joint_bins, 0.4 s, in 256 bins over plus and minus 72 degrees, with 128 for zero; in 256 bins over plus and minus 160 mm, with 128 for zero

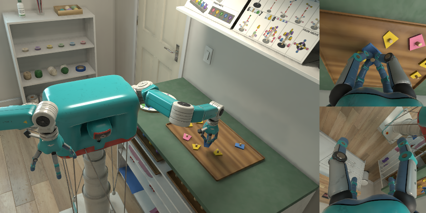R joints 115 78 -77 117 125 -98 -24, 341 -245 322, 0 0 -100, 0 100 0, 126, tips 0 -73 123, 72 0 123, 0 72 123, -72 0 123. L joints 105 19 122 117 84 70 123, 283 555 89, 0 1 -100, -60 -80 -1, 6, tips 0 9 123, 10 0 123, 0 -11 123, -10 0 123. Torso joints 447. Base. Camera 1119 -318 1094, -69 44 -57, 48 87 9

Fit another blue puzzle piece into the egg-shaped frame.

128 128 128 128 128 128 128 255 128 128 128 128 128 128 128 128 128 128 128 128 125 147 122 149 133 126 122 0 128 128 128 128 128 128 128 128 128 128 128 128 127 128 128 128
